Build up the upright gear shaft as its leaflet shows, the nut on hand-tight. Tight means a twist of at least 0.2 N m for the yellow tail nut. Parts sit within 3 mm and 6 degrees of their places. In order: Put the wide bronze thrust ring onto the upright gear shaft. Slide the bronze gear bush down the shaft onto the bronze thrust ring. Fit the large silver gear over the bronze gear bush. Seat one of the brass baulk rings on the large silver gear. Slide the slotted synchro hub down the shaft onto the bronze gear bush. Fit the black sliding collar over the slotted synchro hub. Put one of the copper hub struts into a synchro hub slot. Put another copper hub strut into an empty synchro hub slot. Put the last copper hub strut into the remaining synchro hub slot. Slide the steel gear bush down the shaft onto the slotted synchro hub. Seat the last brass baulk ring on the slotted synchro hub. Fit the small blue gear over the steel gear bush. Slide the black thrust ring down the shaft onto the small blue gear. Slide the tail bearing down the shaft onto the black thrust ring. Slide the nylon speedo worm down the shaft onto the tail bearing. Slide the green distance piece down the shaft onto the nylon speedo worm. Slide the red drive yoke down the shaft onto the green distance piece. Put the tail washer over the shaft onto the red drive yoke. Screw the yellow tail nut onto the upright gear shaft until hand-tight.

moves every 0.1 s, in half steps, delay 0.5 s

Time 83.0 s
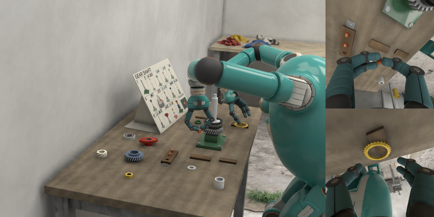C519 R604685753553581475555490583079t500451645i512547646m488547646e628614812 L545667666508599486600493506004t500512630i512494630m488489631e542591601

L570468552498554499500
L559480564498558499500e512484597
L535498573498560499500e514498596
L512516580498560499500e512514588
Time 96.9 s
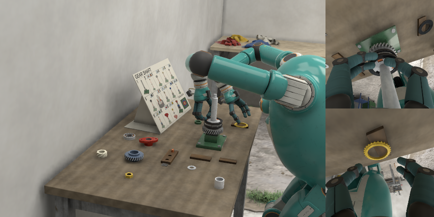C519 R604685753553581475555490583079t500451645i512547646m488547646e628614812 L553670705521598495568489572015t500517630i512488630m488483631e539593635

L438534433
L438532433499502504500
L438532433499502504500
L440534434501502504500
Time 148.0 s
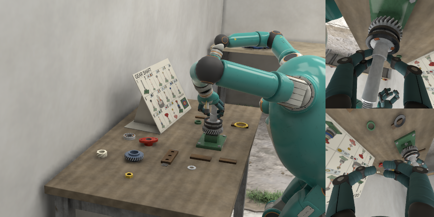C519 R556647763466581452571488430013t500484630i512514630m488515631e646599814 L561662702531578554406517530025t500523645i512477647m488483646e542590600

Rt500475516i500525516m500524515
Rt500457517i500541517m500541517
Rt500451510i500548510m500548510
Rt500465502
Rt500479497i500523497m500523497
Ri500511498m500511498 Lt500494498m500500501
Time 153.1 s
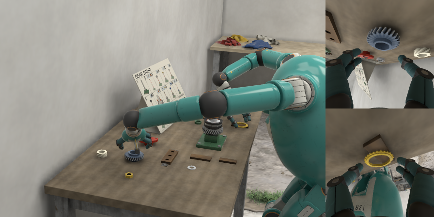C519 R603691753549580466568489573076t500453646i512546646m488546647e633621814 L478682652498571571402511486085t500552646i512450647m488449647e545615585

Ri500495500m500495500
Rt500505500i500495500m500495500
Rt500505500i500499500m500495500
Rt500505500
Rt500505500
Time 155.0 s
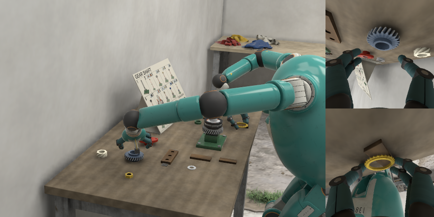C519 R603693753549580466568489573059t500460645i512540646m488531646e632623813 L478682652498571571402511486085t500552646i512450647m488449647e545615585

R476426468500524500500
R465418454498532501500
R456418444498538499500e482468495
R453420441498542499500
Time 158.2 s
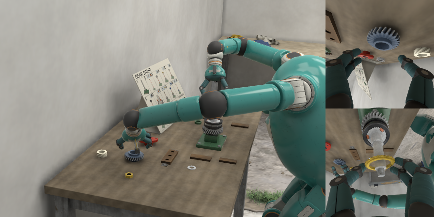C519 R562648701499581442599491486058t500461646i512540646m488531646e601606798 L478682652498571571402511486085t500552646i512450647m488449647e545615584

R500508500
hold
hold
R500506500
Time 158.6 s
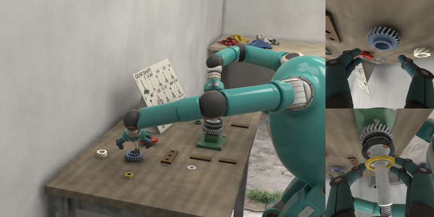C519 R562663701500581442599490486058t500461646i512540646m488531646e601614799 L478682652498571571402511486085t500552646i512450647m488449647e545615584

R500512500e500500500
R500510500499500498500
hold
hold
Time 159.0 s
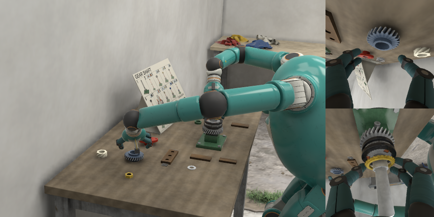C519 R562665701499581442599491486058t500461646i512540646m488531646e601616799 L478682652498571571402511486085t500552646i512450647m488449647e545615584

hold
Rt500503500i500496500 L498518499t500501500i500498500m500499500
Rt500501500i500499500 L497536497t500500499i500500499m500501500
Rt500498500i500502500m500502500 L497542497m500501500
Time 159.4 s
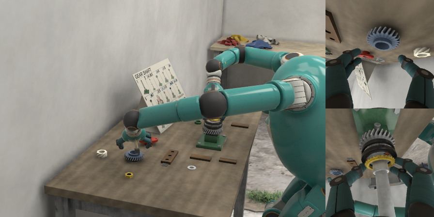C519 R562667701500581441598490486058t500461646i512540646m488531646e601616799 L478682652498571571402511486085t500552646i512450647m488449647e545615584

Rt500497500i500503500m500503500 L498534501i500501500m500501500
Rt500495500i500504500m500505500 L500522500501500502500
Rt500492500i500507500m500512500
Rt500492500i500504500m500512501 Lt500500501
Rt500496500i500501500 Lt500496501i500504500m500504500
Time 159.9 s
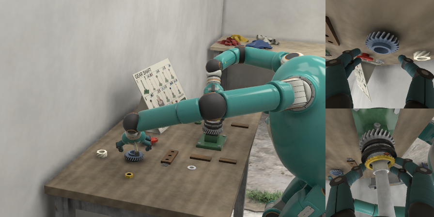C519 R562667701500581442598490486059t500460646i512541647m488531646e601616799 L478686652498571570402511486086t500552646i512449647m488449647e544618585

Lt500488501i500512500m500512500
Rt500501500m500502500 Lm500512500
Lt500491500i500512500m500512500
Lt500502500i500502500m500501500
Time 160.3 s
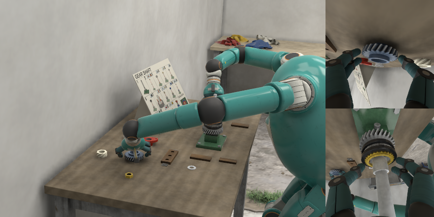C519 R562667701500581442598490486068t500456646i512545647m488536646e601616799 L477691652497571571401510486085t500552645i512450647m488450647e544621586

Lt500494499i500508499m500503499
Lt500486498i500514499m500507499
Lt500483498i500515499m500510499
Lt500480497i500520497m500513498
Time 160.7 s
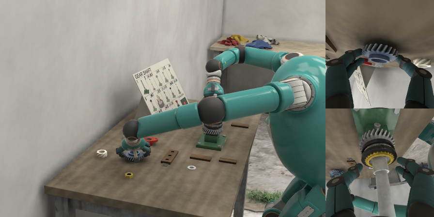C519 R562667701500581442598490486077t500452646i512547647m488545647e601616799 L477691652497571571401510486071t500545646i512456647m488458647e544621586

Lt500480497i500522497m500510498
Lt500480497i500524497m500508499
Lm500506499
hold
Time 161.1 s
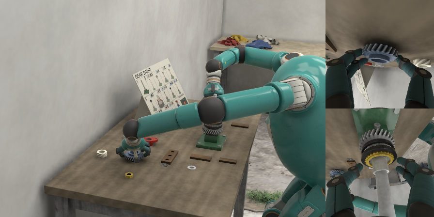C519 R562667701500581442598490486077t500452646i512546647m488546647e601616799 L477691652497571571401510486066t500544646i512456647m488466646e544621586

R501498504 L500496500
R500488521 L502478501
R499476544498502501500 L507454504
R499464571498508501500 L526430517502504499500
R498458590500514500500 L549422529500508500500e517440472
R496458597500522500500 L566424539500510500500e517436474
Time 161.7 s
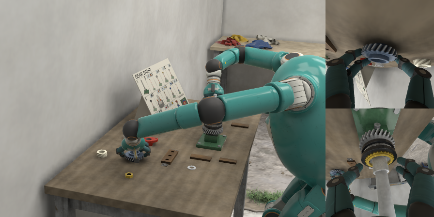C519 R562667701500581442598490486077t500452646i512546647m488546647e601616799 L477691652497571571401510486062t500543645i512456647m488472645e544621586

R493460600500532500500 L573430543500512500500e520446475
R491460601499536498500 L576436544499512498500
R489458602499536498500 L577434546499512498500
R489460602499536498500 L577436546500512500500
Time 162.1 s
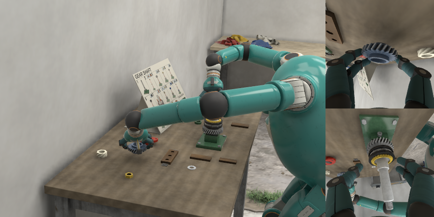C519 R561661713497581441598490482077t500452646i512546647m488546647e609613804 L482680654499570571401510488062t500543645i512456647m488472645e546615583

R490462599499536498500 L577436546502512499500
R491464595500536500500 L577434546501512498500
R491472586500532500500 L577434546500512500500
R493502559500522500500 L577434546500512500500
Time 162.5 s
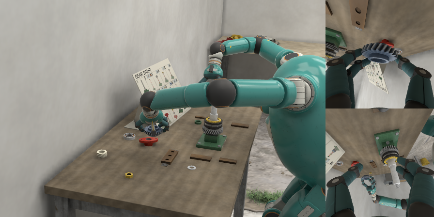C519 R559652735484581443591489459077t500452646i512546647m488546647e627605812 L498665664505571570401510496062t500543645i512456647m488472645e550603577

R497528530501512498500 L575436546499512498500
R497526511 L574436544499512498500e502466514
L577436546500512500500
L582442548500510500500
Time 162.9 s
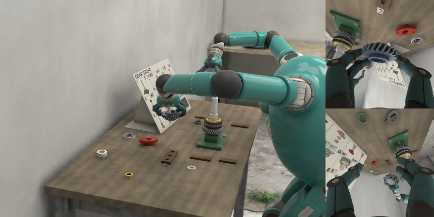C519 R557644757470581449576488436077t500452646i512546647m488546647e642599814 L515651674511571570401511505062t500543645i512456647m488472645e553596575

L582452550500510500500
L587468553502508499500
L587486551
L573498543500502500500
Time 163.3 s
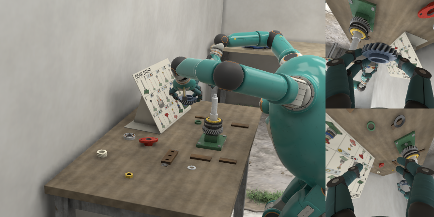C519 R556647763467581452570488430077t500452646i512546647m488546647e646599814 L532637684517571568402511514062t500543645i512456647m488472645e555589577

L554502532e495476531
L528502517e499484517
Le499496504
hold
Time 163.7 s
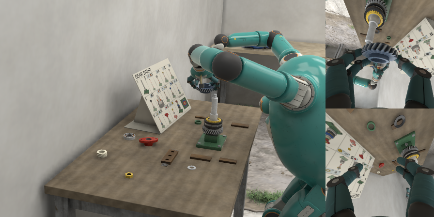C519 R556647763467581452571488430077t500452646i512546647m488546647e646599814 L551629696521571567403510520062t500543645i512456647m488472645e554582582

hold
hold
hold
L499510498
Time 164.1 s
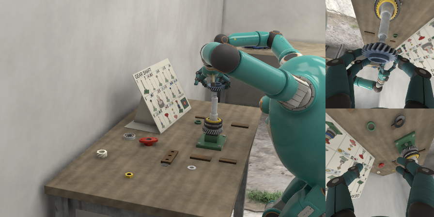C519 R556647763467581452571488430077t500452646i512546647m488546647e646599814 L561630702522571567403510520062t500543645i512456647m488472645e552578588

L499522498498500501500
L500526500
L501526502498500499500
L500524500
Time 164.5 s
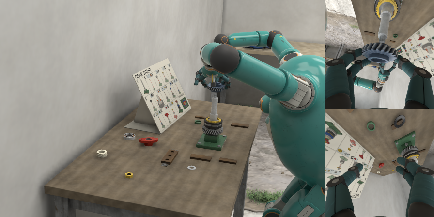C519 R556647763467581452571488430077t500452646i512546647m488546647e646598814 L561630701522571567403510521062t500543645i512456647m488472645e552578588

L499522498498500501500
L499526498
L500534500
L500548500
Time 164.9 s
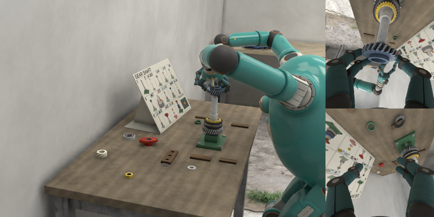C519 R556647763467581452571488430077t500452646i512546647m488546647e646598814 L561634701522571567403510521062t500543645i512456647m488472645e551579589

L500558500e489512512
L502552499
L500536500
L499518498
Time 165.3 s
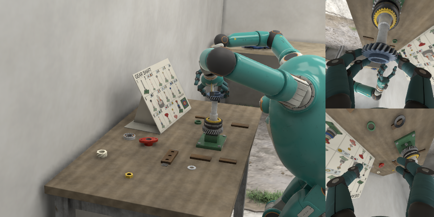C519 R556647763467581452571488430077t500452646i512546647m488546647e646598814 L561641701522572566403511521062t500543645i512456647m488472645e550581590

hold
hold
hold
L500504500
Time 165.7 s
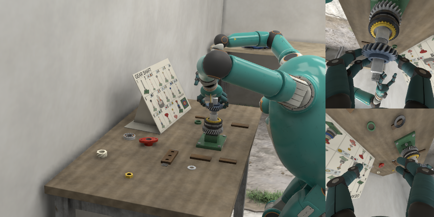C519 R556647763467581452571488430077t500452646i512546647m488546647e646599814 L561652702522572566403511521062t500543645i512456647m488472645e547584593

L500510500501500502500
L500512500
L502510499
hold
hold
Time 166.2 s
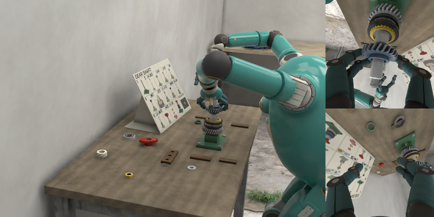C519 R556647763467581452571488430077t500452646i512546647m488546647e646599814 L561654701522572566403511521062t500543645i512456647m488472645e547585593

L499498498
hold
L500500500t500477496i500525496m500508498
L500508500t500475495i500527495m500510498
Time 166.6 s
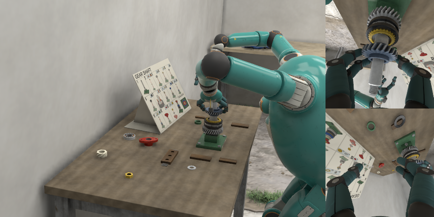C519 R556647763467581452571488430077t500452646i512546647m488546647e646599814 L561657702521572566403510521062t500543645i512456647m488472645e546585594

L500518500t500474495i500528495
L500522500
L500522500
L500518500
L499516498
L499508498
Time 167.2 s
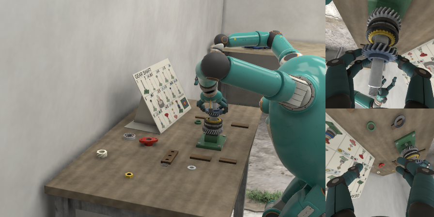C519 R556647763467581452571488430077t500452646i512546647m488546647e646599814 L561658701521572566403510521061t500543645i512456647m488472645e546586594

hold
hold
L500504500t500480497i500521497m500507498
Lt500493500i500507500m500503500
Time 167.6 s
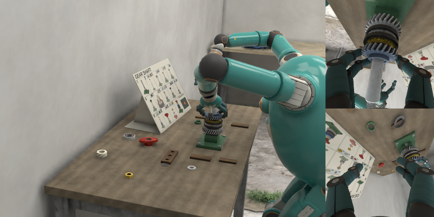C519 R556647763467581452571488430077t500452646i512546647m488546647e646599814 L561663702522572566403510521061t500543645i512456647m488472645e544587596

Lt500501500i500499500m500499500
Lt500502500i500498500m500498500
Lt500503500i500497500m500497500
Lt500504500i500496500m500496500
Lt500508500i500492500m500480501
L502502499t500505500i500495500m500476501
Lt500502500i500499500m500475500
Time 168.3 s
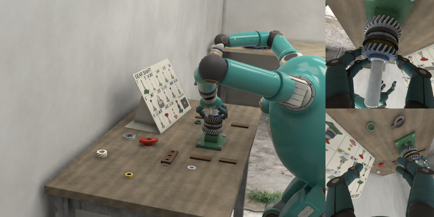C519 R556647763467581452571488430077t500452646i512546647m488546647e646599814 L561664702521572566403510521065t500544646i512454647m488471645e544588596

L500500500500500500500i500503500m500490500
Rt500504500i500496500m500496500 L499498498m500501500
R501504498502492499500t500505500i500495500m500495500 L495488483
R505510494504484499500i500495500 L488478462t500495500i500503500m500505501
R509516487507472496500t500504500i500495500m500495500e470504497 L484464440500494500500t500496500i500504500m500506500
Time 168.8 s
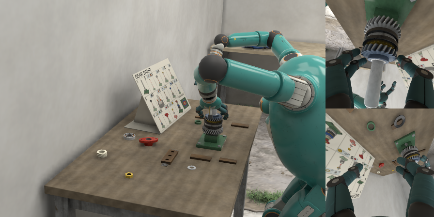C519 R556647763467581452571488430077t500452646i512546647m488546647e646599814 L561664701522572566403510521081t500551646i512448647m488457646e544588596

R509522483513462494500t500504500i500495500m500496500 L482450426499488498500t500497500i500504500m500506500
R513526479515454495500t500501500i500499500m500499500 L485438423498478499500i500505500
R515532479517446495500t500506500i500495500m500495500 L486436427496468499500t500499500i500505500m500505500
R515532479520444496500t500502500i500499500m500499500 L466450443494458500500t500498500m500504500
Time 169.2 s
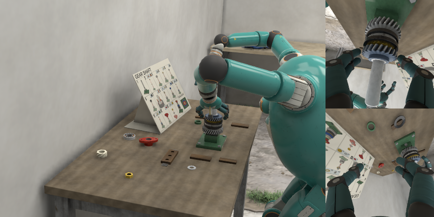C519 R556648763468581452572488432072t500455646i512544647m488543647e645599814 L560663700521572566403510521084t500550646i512450647m488448646e545588594

R515532474520444498500t500507499i500494499m500494499 L440470462493454498500i500503500
R515532474521444500500t500499500i500501500m500501500 L420498493493462498500t500497500
R516532476520444502500t500499500i500501500m500501500 L412524520496470499500t500498500i500503500m500503500e465486542
R516534476518444505500 L410536535496474499500t500490499i500509499m500509499e451488559
